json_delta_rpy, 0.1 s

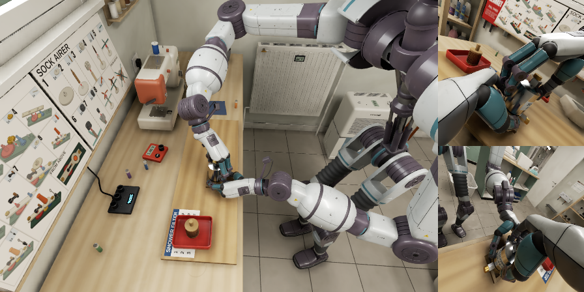R 566 -94 104, 1 0 -100, -37 93 0, 69, tips 22 12 153, 30 102 155, 6 101 155. L 564 -88 41, 37 -81 -46, -91 -41 -1, 32, tips 22 -23 153, 21 -96 154, 9 -56 78. Camera 701 465 850, -17 -66 -74, -97 23 1

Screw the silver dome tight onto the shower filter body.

{"right": {"position": {"x": -0.1, "y": -0.6, "z": 0.2}, "rotation": {"roll": 0.0, "pitch": 0.0, "yaw": 11.3}, "grip": 0.56}, "left": {"grip": 0.15}}
